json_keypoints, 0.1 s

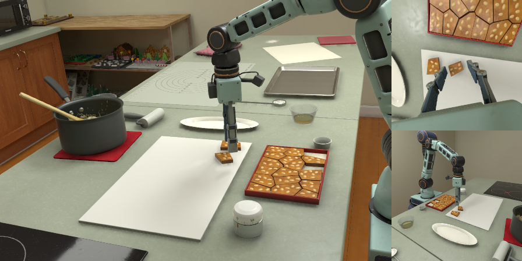R 466 -94 72, -1 0 -100, -41 91 0, 62. Base. Camera 130 945 574, 36 -85 -39, -93 -36 -8
{"arm": {"points": [467.3, -94.0, 192.3, 483.1, -131.4, 72.3, 449.8, -56.9, 72.4]}, "base": [0.0, 0.0, 0.000]}

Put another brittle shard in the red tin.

{"arm": {"points": [485.6, -93.0, 186.3, 500.0, -130.7, 66.2, 471.3, -54.3, 66.5]}, "base": [-0.1, -0.1, 0.000]}
